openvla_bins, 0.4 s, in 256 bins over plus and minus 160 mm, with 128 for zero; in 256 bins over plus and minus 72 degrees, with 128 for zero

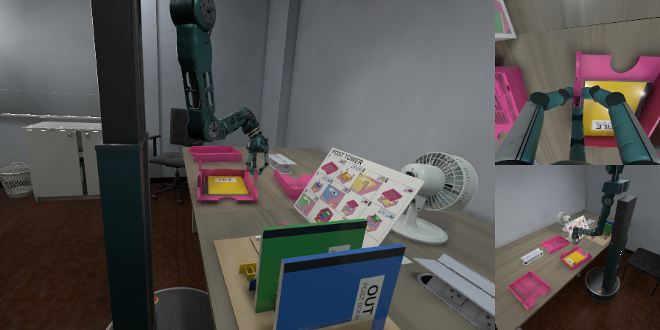R 37 28 1122, -6 97 25, -94 -14 31, 11, tips 0 -14 153, 11 7 152, -13 7 152. Base. Camera 1211, 7 -96 -27

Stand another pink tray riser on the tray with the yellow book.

127 136 131 128 127 128 0 128 128 128 128 128 128 128 128 128 128 128 128
